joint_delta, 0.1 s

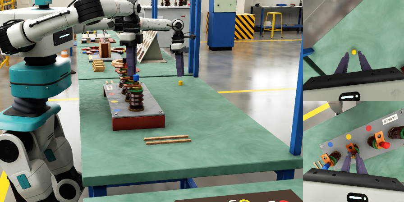R joints 110 7 -97 88 -70 87 -91, 418 32 179, 0 0 -100, 18 98 0, 18. L joints 88 50 -92 33 -85 82 -27, 571 567 64, 10 -2 -99, -17 -99 0, 37. Torso joints 369. Base. Camera 761 -1531 532, -16 95 -28, 99 17 0

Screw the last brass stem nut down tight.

R522496474498524480771482 B500500500
